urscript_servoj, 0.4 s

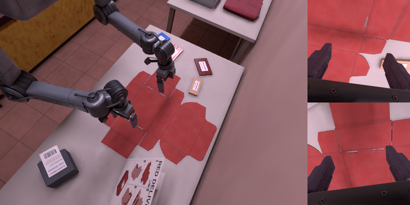R joints 0 2 -17 98 -53 -90 -20, 398 -93 946, 14 0 -99, -99 0 -14, 94. L joints -1 3 -11 98 3 -85 9, 461 187 946, 21 0 -98, 0 100 0, 94. Torso joints 638. Base. Camera 623 -358 1732, -18 46 -87, 86 50 9
servoj([0.0036, 0.0376, -0.2999, 1.7137, -0.9172, -1.5769, -0.3538]) # right
rq_move(0) # right
servoj([-0.0254, 0.0462, -0.1978, 1.7167, 0.0497, -1.4775, 0.1531]) # left
rq_move(0) # left
set_torso([0.638])
set_base([0.000, 0.000, 0.0000])

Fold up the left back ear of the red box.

servoj([-0.0016, 0.0379, -0.2956, 1.7178, -0.9194, -1.5801, -0.3557]) # right
servoj([-0.0288, 0.0448, -0.2008, 1.7180, 0.0506, -1.4775, 0.1549]) # left
set_base([0.051, 0.073, -0.0128])
